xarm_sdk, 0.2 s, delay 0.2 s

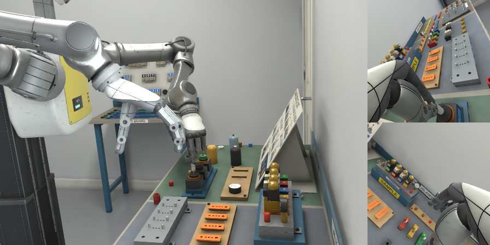R 422 -447 307, 0 0 -100, 100 0 0, 104, tips 9 -10 133, 25 112 135, 7 113 135, -11 113 131. L 479 -11 119, 2 -7 -100, -34 94 -7, 0, tips 17 -40 134, 18 -58 136, 7 -48 72, -11 -45 64. Base. Camera 570 -1200 535, -9 97 -24, 99 8 -8
right.set_servo_cartesian([422.3, -447.5, 306.7, -179.9, 0.0, 90.0])
right.set_gripper_position(850)
right.move_thumb(8.8, -10.0, 133.1)
right.move_index(24.9, 112.3, 134.9)
right.move_middle(6.5, 112.7, 135.3)
right.move_ring(-11.4, 113.1, 131.3)
left.set_servo_cartesian([478.6, -11.3, 119.1, -175.7, -0.1, -160.1])
left.set_gripper_position(0)
left.move_thumb(16.8, -40.3, 134.2)
left.move_index(17.8, -58.0, 136.1)
left.move_middle(6.8, -47.7, 71.8)
left.move_ring(-10.8, -45.4, 63.7)
base.move(0.0, 0.0, 0.0)

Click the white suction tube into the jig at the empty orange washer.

right.set_servo_cartesian([422.4, -448.9, 306.0, -179.9, 0.0, 90.0])
left.set_servo_cartesian([478.1, -12.2, 110.5, -175.8, -0.1, -160.1])
left.move_thumb(17.8, -46.2, 132.3)
left.move_index(18.8, -51.9, 134.0)
left.move_middle(6.8, -48.1, 71.6)
left.move_ring(-10.9, -45.4, 63.8)
base.move(-0.1, -0.1, 0.0)
